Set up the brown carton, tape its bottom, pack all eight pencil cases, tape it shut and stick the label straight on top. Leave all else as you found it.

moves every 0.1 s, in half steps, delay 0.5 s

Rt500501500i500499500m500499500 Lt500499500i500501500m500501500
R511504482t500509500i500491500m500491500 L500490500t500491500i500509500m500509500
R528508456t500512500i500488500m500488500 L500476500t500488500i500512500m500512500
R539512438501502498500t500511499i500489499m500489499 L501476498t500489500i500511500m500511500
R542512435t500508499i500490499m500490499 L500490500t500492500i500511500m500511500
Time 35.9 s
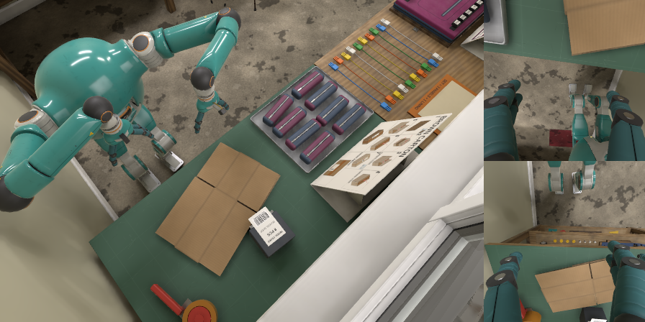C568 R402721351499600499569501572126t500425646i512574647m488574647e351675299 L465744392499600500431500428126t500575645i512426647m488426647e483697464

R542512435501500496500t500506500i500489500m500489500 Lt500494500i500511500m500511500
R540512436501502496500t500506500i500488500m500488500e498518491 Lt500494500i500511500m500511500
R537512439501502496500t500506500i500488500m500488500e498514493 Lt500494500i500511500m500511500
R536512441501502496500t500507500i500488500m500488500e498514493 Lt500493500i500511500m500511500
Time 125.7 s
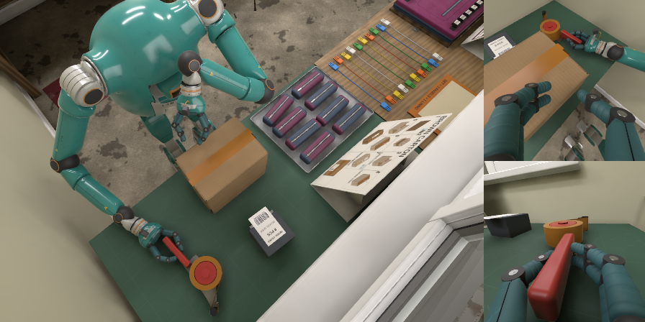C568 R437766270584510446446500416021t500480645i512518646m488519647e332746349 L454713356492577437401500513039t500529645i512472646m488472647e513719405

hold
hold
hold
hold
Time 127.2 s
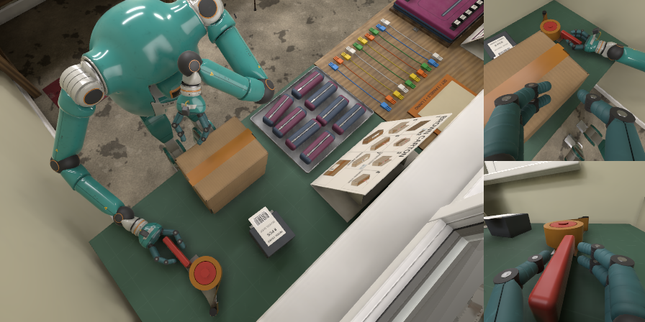C568 R437766270584510446446500416040t500471646i512528646m488528647e332746349 L454713356492577437401500513039t500529645i512472646m488472647e513719405

R485442509t500483500i500517500m500517500
R480430511t500476500i500524500m500524500
R480432511501500502500t500476500i500527500m500527500 L504498501500502500500t500505500i500496500m500496500
R486454507510498517500t500481499m500520499e458406454 L524482504498514493500t500513500i500487500m500488500e540470519
R491478502517496536500t500488499m500511499e469360423 L546466506496528484500t500520500i500479500m500480500e575440536
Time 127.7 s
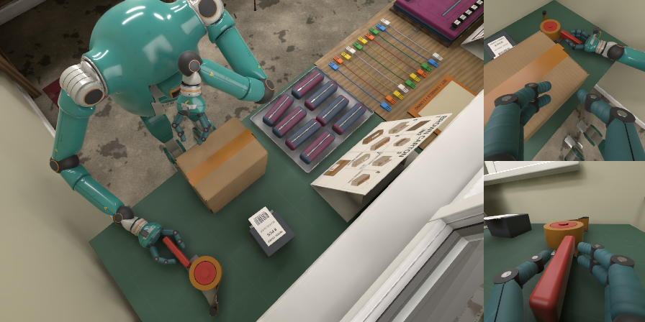C568 R437765270584510446446500416040t500471646i512528646m488528647e332745349 L454713356492577437401500513039t500529645i512472646m488472647e513719405

R494490500523494545500e489328410 L556460507494536482500t500525500i500475500m500475500e586430552
R492494500523494547500t500498500i500502500e510326422 L556464509496536482500t500524500i500476500m500476500e579436562
R489492501515490543500e526346443 L553472510494534482500m500484499e565452567
R487490501509486537500e531368461 L550482507492534481500e549478565
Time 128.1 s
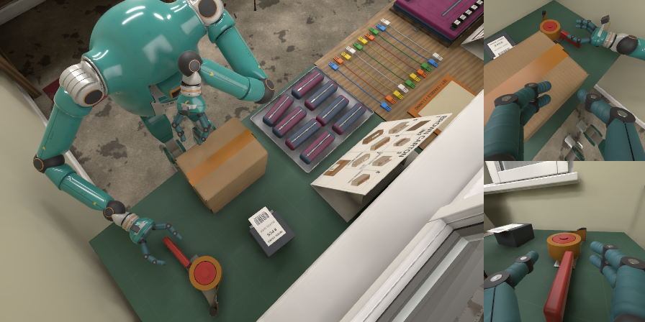C568 R433753272584510446446500416079t500451646i512547647m488548647e323735345 L454713356492577437401500513040t500529645i512472646m488471647e513719405

R486492498507486535500e532398473 L548490506494536484500e536496559
R486490496505488535500 L548488506494536484500e536486561
R489492501503482536500 L552490507492536481500e540470575
R490492508498470539500 L555492510488542476500e541464589
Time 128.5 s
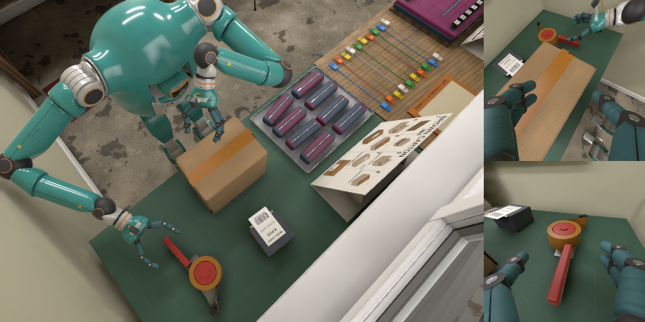C568 R431749273577543453449496414110t500436645i512562647m488563647e320702329 L465706357486576437408513536094t500556646i512445647m488445648e529705415

R493490511494460540500 L561494512484550473500e531482587
R494492513492454539500 L565498511484554473500
R496490515486442538500 L568500510481560470500
R497488518481432534500 L571502513474566466500
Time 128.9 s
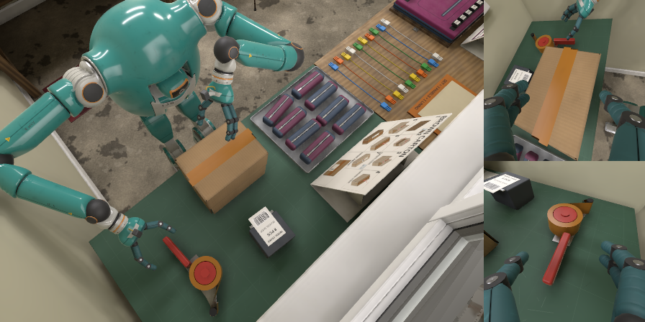C568 R428748273566565462460488409110t500436645i512563647m488563647e326680322 L475702359479575438423527558109t500564646i512438647m488437647e539701429

R499490520477426531500 L569508514470570465500
R502490523477422525500 L564512515467572462500
R504492524476418521500 L560516514463572461500
R507492527473414516500 L554522514458574462500
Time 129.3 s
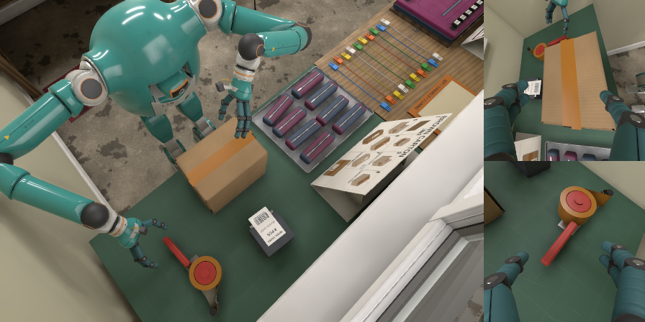C568 R425746275553581476491478403110t500436645i512563647m488563647e330677320 L488701361471573439454545576110t500564646i512438647m488437647e545697447

R511492530472410511500 L548528515454576463500
R512490532472408505500 L540536515450576462500
R514492535471406501500 L531542514446574463500
R516494535470404496500e502500499 L523548514441574464500
